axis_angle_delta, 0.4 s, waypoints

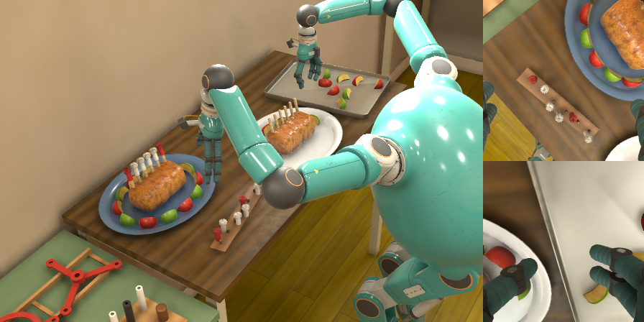R 523 -225 950, 0 0 -100, -9 -100 0, 50, tips 0 -34 146, 12 33 147, -12 33 147. L 438 449 1090, 18 11 -98, 75 -66 7, 126, tips 0 75 145, 12 -74 147, -12 -74 147. Base. Camera -394 1415 2048, 47 -64 -61, -83 -56 -6

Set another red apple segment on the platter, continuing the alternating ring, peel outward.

right position: -4.0 -11.0 -3.1; rotation: 0.03 0.03 1.00 6.6; gripper: 5.1; thumb: 0.0 0.0 0.0; index: 0.0 0.0 0.0; middle: 0.0 0.0 0.1
left position: 0.0 0.0 0.0
base: 0.0 0.0 0.0
